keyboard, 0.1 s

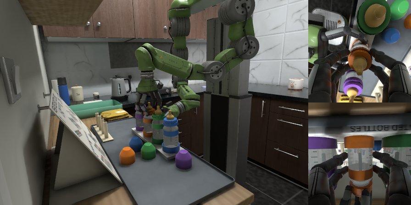R -28 277 799, -85 27 -45, 46 0 -89, 53, tips 19 -32 146, 18 37 148, -18 36 147, -18 -33 146. L -33 220 797, 0 100 0, -75 0 -66, 42, tips 22 29 146, 18 -30 146, -18 -25 146, -18 27 146. Base. Camera 354, -1 22 98, 100 5 0

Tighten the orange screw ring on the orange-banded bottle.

R> d3 w2 z2 index 0 1 0 middle 0 1 0 ring 0 -2 0 L> r4 thumb 0 1 0 index 0 -1 1 ring 0 2 0
